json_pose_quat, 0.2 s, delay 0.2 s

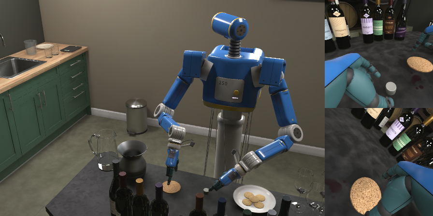R 566 -185 59, 0 0 -100, 100 -2 0, 72, tips 15 -12 123, 16 105 124, 6 44 74. L 564 29 53, -17 -62 -76, -97 26 0, 36, tips 15 -12 125, 15 -82 125, 6 -44 74. Base. Camera 1913 237 1127, -85 -30 -44, -33 94 0
{"right": {"position": [0.566, -0.185, 0.059], "rotation": [0.002, 0.714, 0.700, 0.000], "gripper": 0.072, "thumb": [0.015, -0.012, 0.123], "index": [0.016, 0.105, 0.124], "middle": [0.006, 0.044, 0.074]}, "left": {"position": [0.564, 0.029, 0.053], "rotation": [0.273, 0.572, -0.745, 0.208], "gripper": 0.036, "thumb": [0.015, -0.012, 0.125], "index": [0.015, -0.082, 0.125], "middle": [0.006, -0.044, 0.074]}, "base": [0.000, 0.000, 0.000]}

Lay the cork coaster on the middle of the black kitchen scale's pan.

{"right": {"position": [0.585, -0.184, 0.021], "rotation": [0.000, 0.714, 0.700, 0.005], "gripper": 0.071, "index": [0.016, 0.106, 0.124], "middle": [0.006, 0.044, 0.075]}, "left": {"position": [0.569, 0.004, 0.027], "rotation": [0.270, 0.569, -0.749, 0.207], "gripper": 0.033, "thumb": [0.015, -0.013, 0.125], "index": [0.015, -0.079, 0.125], "middle": [0.006, -0.044, 0.073]}}
